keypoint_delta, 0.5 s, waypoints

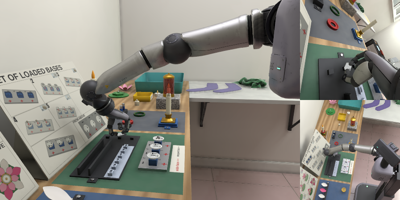R -111 335 800, -1 100 0, 86 1 51, 6, tips 14 26 90, 15 53 91, 6 37 55, -8 35 49. Base. Camera 353, 0 25 97, 100 1 0

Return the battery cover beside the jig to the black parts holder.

R499506501507501502496500496t500502499i500498499m500500501r500500500 B500500500
